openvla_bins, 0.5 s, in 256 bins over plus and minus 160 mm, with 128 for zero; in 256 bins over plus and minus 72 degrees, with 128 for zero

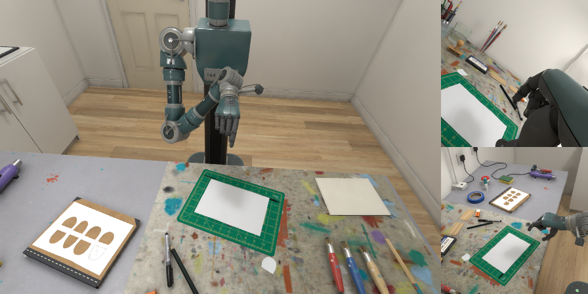R 35 -20 706, -6 98 21, -2 21 -98, 40, tips 14 9 124, 15 84 125, 6 44 75, -10 40 66, -22 39 59. Camera 621, 4 -73 -69

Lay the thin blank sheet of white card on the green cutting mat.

126 123 126 127 125 127 105 128 128 128 128 128 128 128 128 128 128 128 128 128 128 128
